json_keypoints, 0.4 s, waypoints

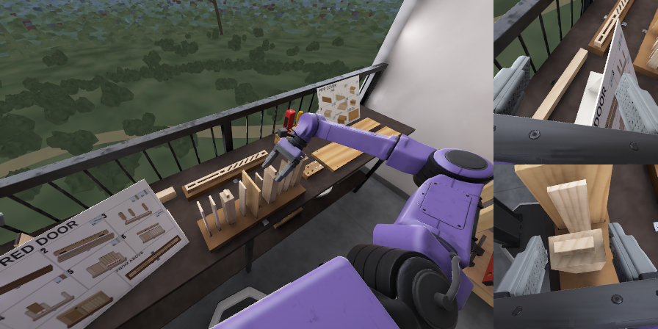R 449 -276 1016, -12 70 -71, 99 16 -1, 68. L 490 396 1179, 52 -69 -49, -84 -53 -15, 94. Base. Camera 123 -31 1483, 62 -27 -73, -40 -92 0
{"right": {"points": [462.9, -360.0, 1100.9, 405.3, -283.4, 1016.3, 492.6, -269.5, 1015.6]}, "left": {"points": [426.8, 479.6, 1237.5, 442.0, 366.1, 1170.2, 537.4, 426.3, 1186.8]}, "base": [0.0, 0.0, 0.000]}

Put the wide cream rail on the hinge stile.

{"right": {"points": [462.0, -361.2, 1106.5, 416.3, -282.2, 1022.1, 480.9, -272.3, 1021.7]}, "left": {"points": [426.7, 479.7, 1237.6, 441.9, 366.2, 1170.2, 537.3, 426.4, 1186.9]}}
